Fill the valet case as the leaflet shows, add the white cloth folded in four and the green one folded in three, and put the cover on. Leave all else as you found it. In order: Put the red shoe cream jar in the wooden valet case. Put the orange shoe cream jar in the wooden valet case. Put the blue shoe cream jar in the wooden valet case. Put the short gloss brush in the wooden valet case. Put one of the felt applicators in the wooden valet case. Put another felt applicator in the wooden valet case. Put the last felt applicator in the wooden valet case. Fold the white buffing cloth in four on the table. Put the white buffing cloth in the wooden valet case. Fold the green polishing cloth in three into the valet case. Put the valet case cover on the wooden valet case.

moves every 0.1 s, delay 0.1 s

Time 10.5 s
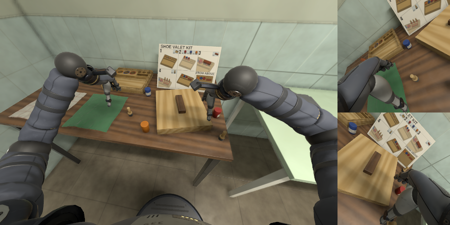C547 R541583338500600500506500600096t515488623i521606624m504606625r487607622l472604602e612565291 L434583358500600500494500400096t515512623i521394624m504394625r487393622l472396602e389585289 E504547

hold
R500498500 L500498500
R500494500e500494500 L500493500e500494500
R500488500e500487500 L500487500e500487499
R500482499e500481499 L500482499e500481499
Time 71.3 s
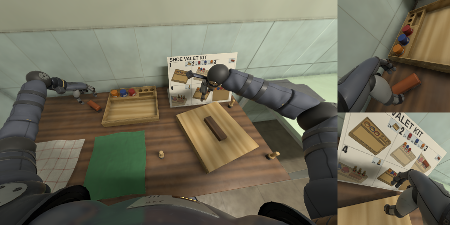C552 R547605366500600500524500597055t515512624i524582625m506582625r490540566l478539559e608562296 L377620373500600500446500416064t515493625i524414625m506414626r490460566l479461560e381584280 E504552

L500508500t500495500i500505500m500505500
L501515500i500505500m500505500
L500521499t500496500i500505500m501505500
L500524499t500496500i500505500m501505500
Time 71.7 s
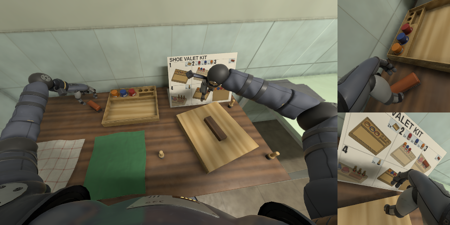C552 R547605366500600500524500597055t515512624i524582625m506582625r490540566l478539559e608562296 L377624373500600500446500416055t515489625i524419625m506419626r490460566l479461560e382586279 E504552

L500521500t500496500i500505500m500505500
L500516500t500496500i500505500m500506500
L500508500t500496500i500505500m500506500
Lt500496500i500505500m500506500
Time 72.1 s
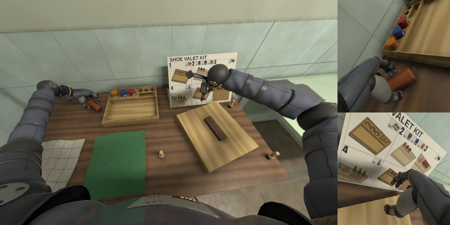C552 R547605366500600500524500597055t515512624i524582625m506582625r490540566l478539559e608562296 L377633373500600500446500416043t515484625i524426625m506426626r490460566l479461560e383588279 E504552

Lt500495500i500505500m500506500
Lt500495500i500505500m500506500
Lt500495500i500505500m500506500
Lt500500499i500505500m500501500
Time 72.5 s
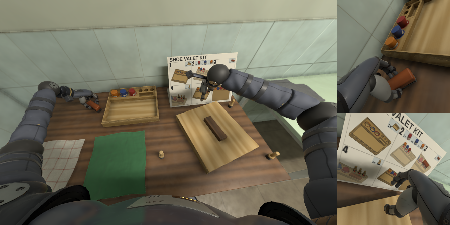C552 R547605366500600500524500597055t515512624i524582625m506582625r490540566l478539559e608562296 L377633373500600500446500416032t515479625i524432626m507433626r490460566l479461560e383588279 E504552

Lt500498500i500501500m500502499
Lt501488498i499503499m500506498r500500499l500500499
Lt502479496i499507498m499509497r500500497l500500497
L500498500t502474493i498511497m499512495
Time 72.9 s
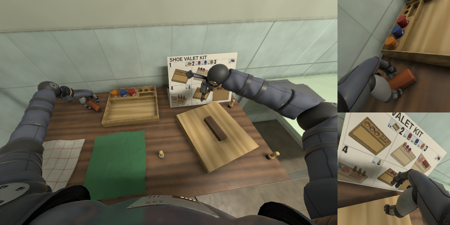C552 R547605366500600500524500597055t515512624i524582625m506582625r490540566l478539559e608562296 L377633373500600500446500416030t515479625i524433626m507434626r490460565l479461559e383588279 E504552

L501488500r500500497l501500497
L503476501500499500500i499512496m500513495r500500497
L509464503500497500500l501499498e492488499
L517457505500495500500t501476493r500500497l500500498
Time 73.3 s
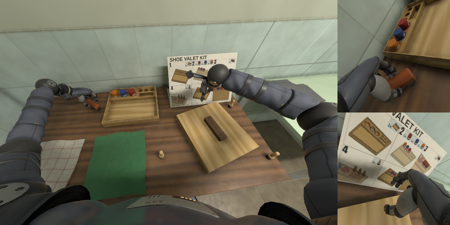C552 R547605366500600500524500597055t515512624i524582625m506582625r490540566l478539559e608562295 L378626374500600500447500415029t516478624i524434625m507434626r490460561l479460556e381585279 E504552

L526457507500492500500
L534461510500489500500r500499497l500500498
L540468513500488499500
L545475514500488499500
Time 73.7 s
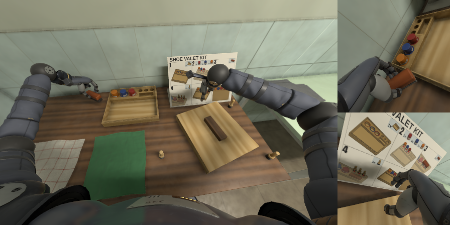C552 R547604366500600500524500597055t515512624i524582625m506582625r490540566l478539559e608562296 L388610377500600500456500410029t515478624i524434625m507434626r490460559l479460554e381582280 E504552

L548485516500488500500i498511497r500499499l500499498
L550493516500488500500
L551497516500489499500
L551499516500489499500r499499499l500499499
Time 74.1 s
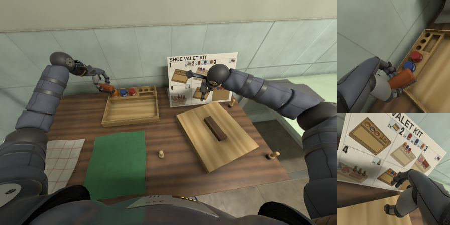C552 R547604366500600500524500597055t515512624i524582625m506582625r490540566l478539559e608562296 L409603383500600500473500404029t515478624i524434625m507434626r490459557l478459551e387584288 E504552

L552500516500489500500
L552500517501489500500
L551502517500488500500
L550507516500488500500
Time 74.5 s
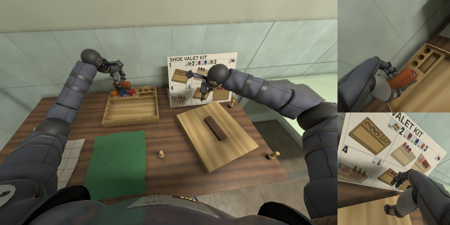C552 R547604366500600500524500597055t515512624i524582625m506582625r490540566l478539559e608562296 L434603392500600500492500400029t515477624i524434625m507434626r490458556l478458551e404586302 E504552

L548514515500489500500
L544521514500490500500
L535528510500491500500
L524532507501494500500
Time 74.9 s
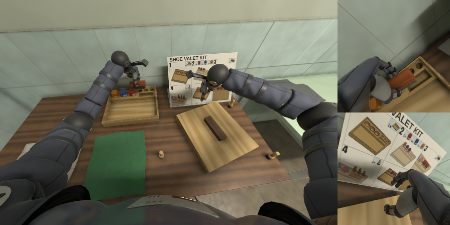C552 R547604366500600500524500597055t515512624i524582625m506582625r490540566l478539559e608562296 L454610398500600500509500400029t515477624i524434625m507434626r490458556l478458551e420589308 E504552

L512530504501497500500
L505524501
L501513500
hold
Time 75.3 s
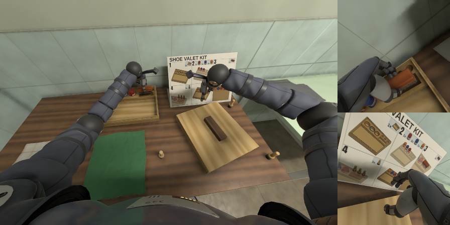C552 R547604366500600500524500597055t515512624i524582625m506582625r490540566l478539559e608562296 L459622400500600500513500401029t515477624i524434625m507434626r490458556l478458551e424593307 E504552

hold
hold
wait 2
L500501500
L500503500
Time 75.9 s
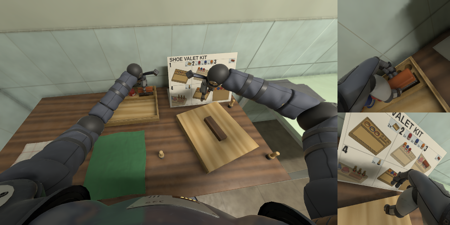C552 R547604366500600500524500597055t515512624i524582625m506582625r490540566l478539559e608562296 L459622400500600500513500401029t515477624i524434625m507434626r490458556l478458551e423593307 E504552

L500505500
L500506500
L500505500
L500505500t503476493r500499500
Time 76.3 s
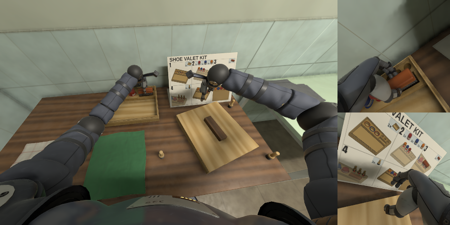C552 R547604366500600500524500597055t515512624i524582625m506582625r490540566l478539559e608562296 L459625400500600500513500401029t515477624i524434625m507434626r490458556l478458551e424594306 E504552

L500505500
L500505500
L500505500
L500505499
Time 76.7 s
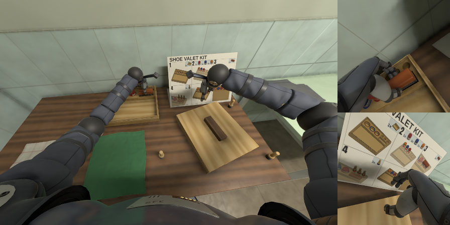C552 R547604366500600500524500597055t515512624i524582625m506582625r490540566l478539559e608562296 L459627400500600500513500401029t516477624i524434625m507434626r490457556l478458550e424594306 E504552

L500506499
L500506500
L500505500
L500505500
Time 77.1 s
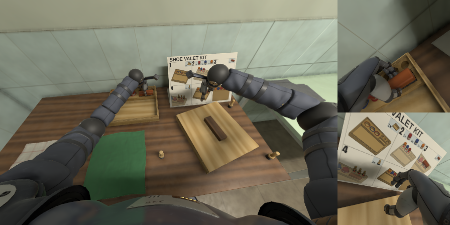C552 R547604366500600500524500597055t515512624i524582625m506582625r490540566l478539559e608562296 L459630400500600500513500401029t516477624i524434625m507434626r490457556l478458550e424595305 E504552

L500505500
L500506500
L500507500
L500500501
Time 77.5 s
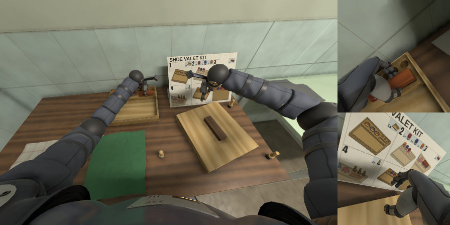C552 R547604366500600500524500597055t515512624i524582625m506582625r490540566l478539559e608562296 L459631400500600501513501401029t516478624i524434625m507434626r490457556l478458550e425596305 E504552

L499497500
hold
hold
hold
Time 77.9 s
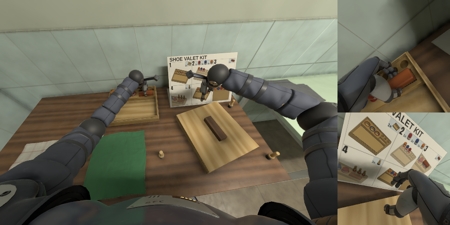C552 R547604366500600500524500597055t515512624i524582625m506582625r490540566l478539559e608562296 L459631400500600500513500401029t516478624i524434625m507434626r490457556l478458550e424596305 E504552

hold
Rt500503500i500497500m500497500 Lt501479495i499510497m499511496
Rt500505500i500495500m500495500 Lt500491498i500504499m499505498
Rt500505500i500495500m500495500 Lt500501500i500499500m500499500
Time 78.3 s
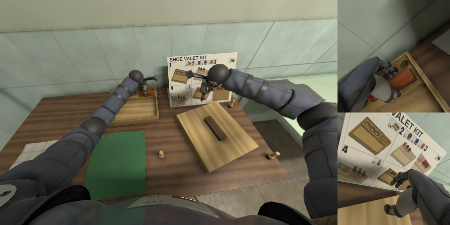C552 R547604366500600500524500597050t515514624i524579625m506579625r490540566l478539559e608562295 L459631400500600500513500401029t516478624i524434625m507434626r490457556l478458550e424595305 E504552

Rt500504500i500495500m500495500 Lt500502500i500498500m500498500
Rt500504500i500496500m500496500 Lt500502500i500497500m500497500
Rt500504500i499498500 Lt500503500i500496500m500496500
Rt500501500i500499500 Lt500509500i500489500m500488500r500502503l500501503
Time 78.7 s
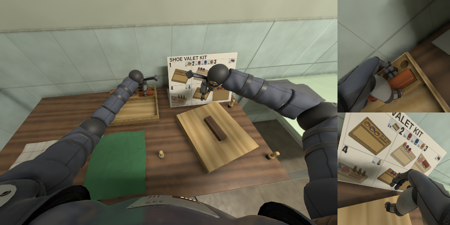C552 R547604366500600500524500597039t515520624i524574625m506574625r490540566l478539559e608562296 L459630400500600500513500401036t516481624i524430625m507431626r490457556l478458550e424595305 E504552

Rt500506499i500496499m500496499r500500499 Lt500506500r500503504
Rt499500500i500499500m501500500r499500500 Lt500503500r500502506l501502506
Rt500499500 Lt500499500l501501503
R501500500
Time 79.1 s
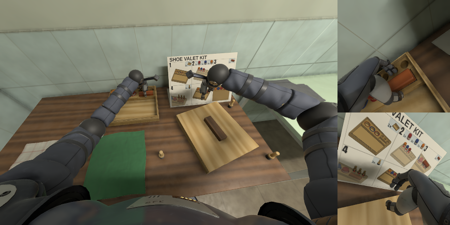C552 R547604366500600500524500597036t515521624i524572625m507573625r490540566l478539559e608562296 L459630400500600500513500401051t515487624i524421625m507420626r490460562l478460556e424595305 E504552

R508501501i500501500m500501500 L500492499r500500502l500500502
R518502503l501500500 L500482499r500500502
R530504506500501500500 L500478500r500500502
R539506508 L501480500r500500502l501500502
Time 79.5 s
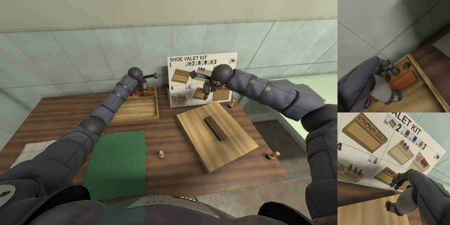C552 R554605367500600500525500597038t515520624i524573625m507574625r490540566l479539559e612562292 L459624400500600501513501401051t515486624i524421625m507420626r490460564l478460558e424594306 E504552

R544507509 L501486500
R546507509500501500500e518498481
R547507509e517497481
R548507509e514497484
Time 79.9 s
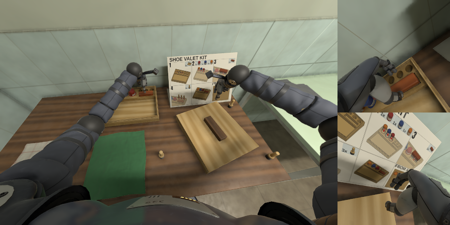C552 R574609371500600500526500597038t515520624i524573625m507574625r490540566l479539559e619562284 L459621400500600501513501401051t515486624i524421625m507420626r490460566l479460559e424593307 E504552

R548507509500501500500e512498485
R547507510
R545507509501501500500
R541507507
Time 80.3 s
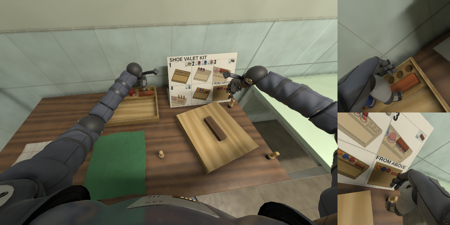C552 R595612375500600500527500596038t515520624i524573625m507574625r490540566l479539559e624562279 L459621400500600500513500401051t515486624i524421625m507420626r490460566l479460559e424593307 E504552

R530508505500501500500
R518510504
R508508502
hold
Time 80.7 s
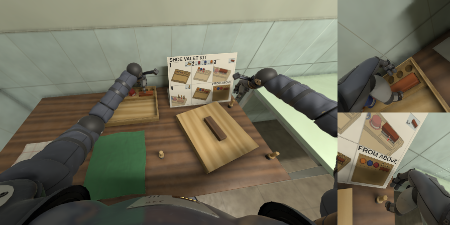C552 R604616377499600500528500596038t515520624i524573625m507574625r490540566l479539559e624563277 L459621400500600500513500401051t515486624i524421625m507420626r490460566l479460559e424593307 E504552

hold
hold
hold
R500508499t500502500i500498500m500498500
R500516499t500504500i500496500m500495500
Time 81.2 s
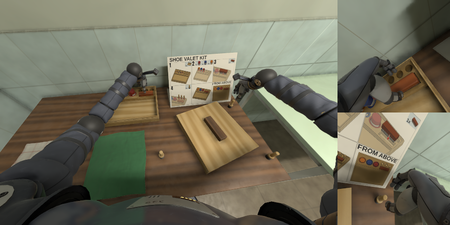C552 R604616377500600500528500596038t515520624i524573625m507574625r490540566l479539559e624563277 L459621400500600500513500401051t515486624i524421625m507420626r490460566l479460559e424593307 E504552

R500522499t500504500i500496500
R500524499t500504500i500496500m500495500
R500521499t500503500i500496500m500495500
R499516499t500503500i500496500m500495500e499503501 L500498500
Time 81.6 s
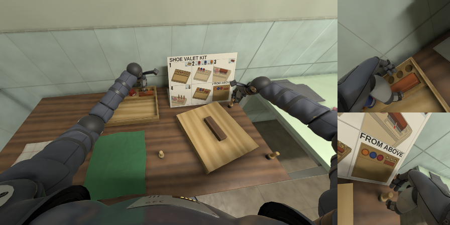C552 R604627377500600500528500596027t515525624i524568625m507567625r490540566l479539559e623567277 L459621400500600500513500401051t515486624i524421625m507420626r490460566l479460559e424593307 E504552

R499508500t500504500i500496500m500495500 L500490500
Ri500496500m500495500 L499481500
Rt500504500i500495500m500495500 L499472500
Rt500504500i500495500m500495500 L500468500
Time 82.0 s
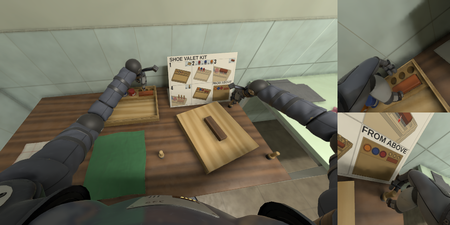C552 R604629377500600500528500596018t515529624i524563625m507561625r490540566l479539559e623567277 L459615400500600500513500401051t515486624i524421625m507420626r490460566l479460559e424591308 E504552

Rt500504500i500495500m500495500 L500472500
Rt499504500i500495500m500495500 L500480500
Rt499499500i500495500m500500499 L500489499
Rt500501500i500498500m500498499
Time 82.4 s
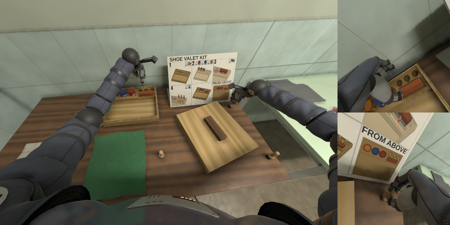C552 R604628377500600500528500596011t515531625i524557626m507557626r490540566l479539559e623567277 L459604400500600501513501401051t515486624i524421625m507420626r490460566l479460559e424586311 E504552

Rt501506498i499499499m499496498r501500499 L500500500
R500499499t501511497i499498498m499495498r501500497l500500498
R500490499l501500497
R499479500i499496499m500496499r500500497
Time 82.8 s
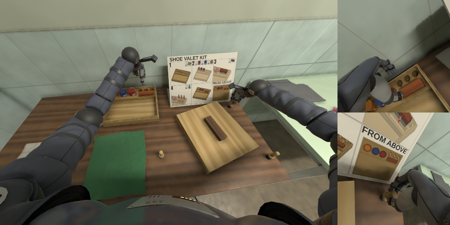C552 R604627376500600500528500596009t516533624i524557625m506556625r491540564l479539558e624566277 L459604400500600500513500401051t515486624i524421625m507420626r490460566l479460559e424586311 E504552

R490469499t500508498r500500497l501501497
R480465496
R468469494r500500497l500500498
R459475493500499500500m500496498r500500497l500500498
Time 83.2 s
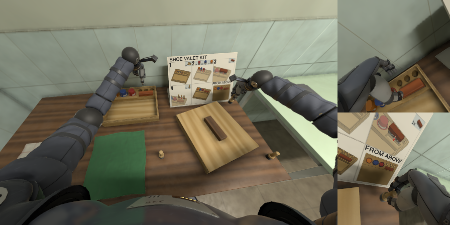C552 R596613375500600500528500596009t516533624i524557626m506556626r491540561l479540555e624562278 L459604400500600500513500401051t515486624i524421625m507420626r490460566l479460559e424586311 E504552

R455478492e493492512
R454478492500499500500t500509498i499495498m500495498r499501498l500501498
R455479491t500511497i499494498
R455479491499499500500r500501498
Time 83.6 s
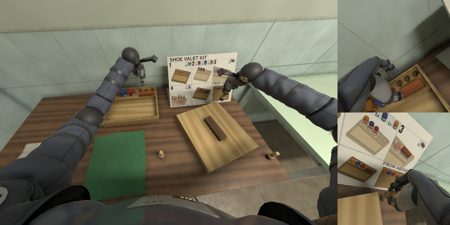C552 R576604371500600501526500596009t516533624i524557625m506556626r490541558l479540552e620560284 L459605400500600500513500401051t515486624i524421625m507420626r490460566l479460559e424586311 E504552

R455478492r500501499l500501499
R455478493500499500500t500509497i499495498r500501499
R457480492500498500500t500508498i499496499m500496498r500501499e483491519
R461482493r500502499e483489518
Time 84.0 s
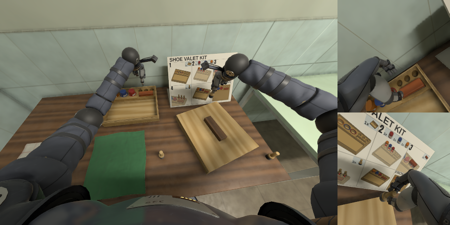C552 R559596368500600500525500597009t515533624i524557625m506556626r490542557l478541551e615559290 L459605400500600500513500401051t515486624i524421625m507420626r490460566l479460559e424586311 E504552

R470486494
R480490496
R490494498
hold
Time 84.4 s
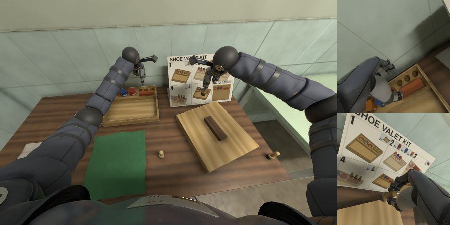C552 R547590366500600500524500597009t515533624i524557626m507556626r490543556l478541551e608555297 L459604400500600500513500401051t515486624i524421625m507420626r490460566l479460559e424586311 E504552

R500500500
hold
B499500501
B493500507
B480500518
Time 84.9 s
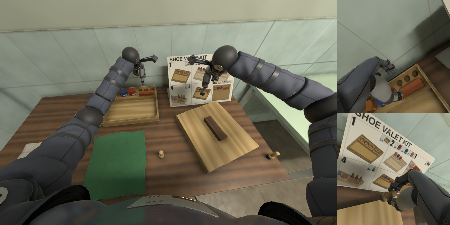C552 R547590366500600500524500597009t515533624i524557626m507556626r490543556l478541551e607555296 L459604400500600500513500401051t515486624i524421625m507420626r490460566l479460559e423586310 E504552

B466499532
R497496494 L497496494 B455498543
R496495493 B447497551
B441497554
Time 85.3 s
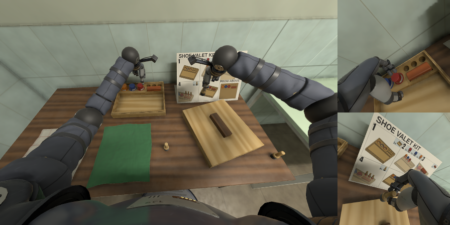C552 R547590365500600500524501597009t515533624i524557626m507556626r490543556l478541551e606555295 L459604399500600500513500401051t515486624i524421625m507420626r490460566l479460559e421586304 E504552

L500499499 B439497554
B441497552
B447498548
B457498540
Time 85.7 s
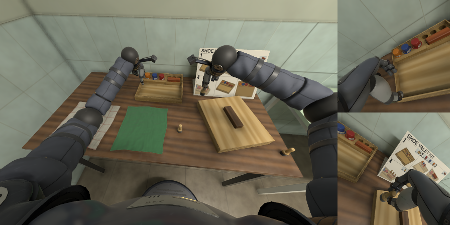C552 R547590366500600500524500597009t515533624i524557626m507556626r490543556l478541551e606555296 L459604400500600500513500401051t515486624i524421625m507420626r490460566l479460559e422586307 E504552

L501500501 B468499530
L502502503 B481499517
R503503503 L504502504 B496500506
L504502503 B511500507
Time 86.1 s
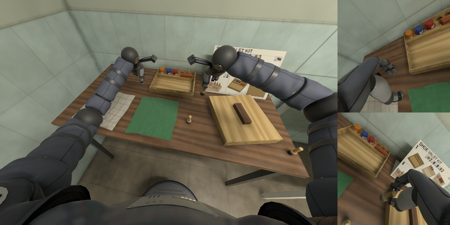C552 R547589367500600500524500597009t515533624i524557626m507556626r490543556l478541551e608555298 L459604400501600501513501401051t515486624i524421625m507420626r490460566l479460559e424586312 E504552

B524500517
B536501528
R497501503 L496503503 B547501537
R497501503 L496502502 B555502542
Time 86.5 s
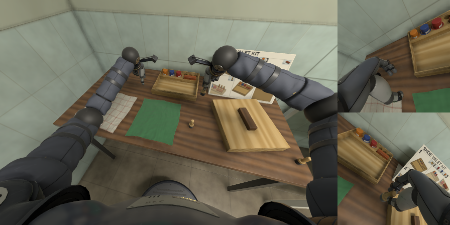C552 R547590366500600500524500597009t515533624i524557626m507556626r490543556l478541551e607555302 L459604400500600501513501401051t515486624i524421625m507420626r490460566l479460559e422586314 E504552

B559502545
B560502545
B558502542
B553502539
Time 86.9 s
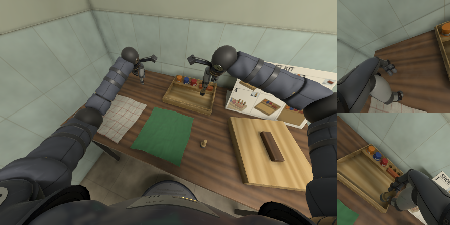C552 R547590366500600500524500597009t515533624i524557626m507556626r490543556l478541551e607555297 L459604400500600500513500401051t515486624i524421625m507420626r490460566l479460559e423586310 E504552

B544502533
B534501524
B521501514
R502497496 L503497497
